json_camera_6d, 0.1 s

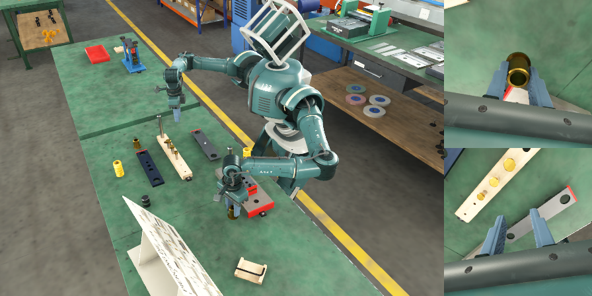R -207 -147 1636, 5 80 60, 5 -61 79, 36. L 40 225 1265, 4 79 61, -67 -43 61, 29. Base. Camera 1067, -4 -79 -61
{"right": {"position": [-0.207, -0.147, 1.636], "rotation": [-0.998, 0.008, 0.066, 0.048, -0.606, 0.794], "gripper": 0.036}, "left": {"position": [0.040, 0.225, 1.265], "rotation": [-0.742, 0.429, -0.515, -0.669, -0.430, 0.606], "gripper": 0.029}, "base": [0.000, 0.000, 0.000]}

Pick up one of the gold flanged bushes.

{"right": {"position": [-0.256, -0.167, 1.672], "rotation": [-0.998, 0.008, 0.066, 0.048, -0.606, 0.794], "gripper": 0.036}, "left": {"position": [0.040, 0.224, 1.265], "rotation": [-0.742, 0.429, -0.515, -0.669, -0.430, 0.606], "gripper": 0.001}, "base": [0.000, 0.000, 0.000]}
